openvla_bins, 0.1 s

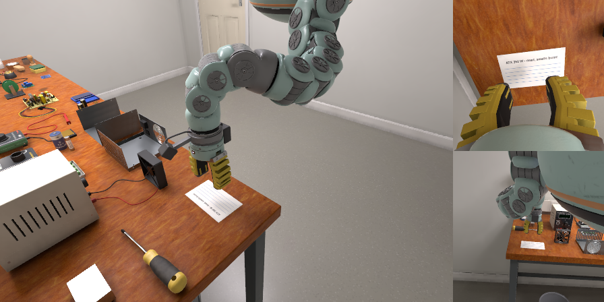R -35 54 577, 6 83 56, -70 -36 61, 45. Camera 1252, -6 -82 -57

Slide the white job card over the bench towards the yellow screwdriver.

129 123 127 128 128 129 249
